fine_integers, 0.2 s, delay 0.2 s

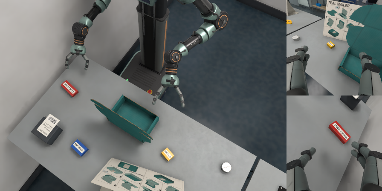R 470 -213 95, 66 11 -74, 52 -77 35, 92, tips 0 -58 146, 12 52 147, -12 52 147. L 447 412 231, 79 36 -50, 44 -90 5, 126, tips 0 75 145, 12 -74 147, -12 -74 147. Base. Camera 872 558 1390, -32 -22 -92, -51 86 -3
46967,-21333,9490,26275,9886,10683,9249,0,-5756,14561,1151,5203,14661,-1152,5203,14661,44745,41224,23108,-24925,-6178,-14587,12610,0,7516,14543,1152,-7410,14652,-1152,-7410,14652,0,0,0

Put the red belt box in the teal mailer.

53050,-20354,10146,26371,14911,6945,7712,0,-4860,14651,1152,4088,14652,-1151,4088,14652,44737,41228,23115,-24912,-6175,-14603,12610,0,7516,14543,1151,-7410,14652,-1152,-7410,14652,-3,1,1
